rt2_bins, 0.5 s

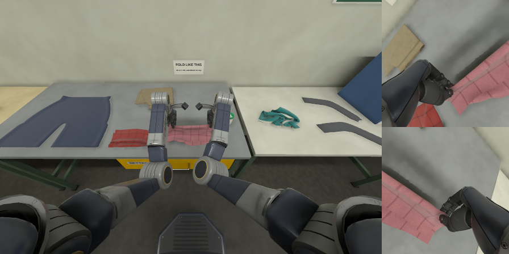R 602 -114 921, -26 0 -96, 96 8 -26, 0, tips 16 41 123, 21 55 126, 4 55 125, -13 49 121, -28 51 109. L 602 106 922, -26 0 -96, -96 9 26, 0, tips 18 -37 124, 24 -49 125, 4 -49 125, -13 -47 122, -27 -49 109. Base. Head 0 50. Camera 112 0 1492, 64 0 -77, 0 -100 0

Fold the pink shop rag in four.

0 94 128 169 128 95 128 255 128 128 128 128 127 128 128 128 128 128 128 128 128 128 128 94 128 169 128 95 128 255 128 128 128 128 128 128 128 128 128 128 128 128 128 128 128 128 128 128 128 128
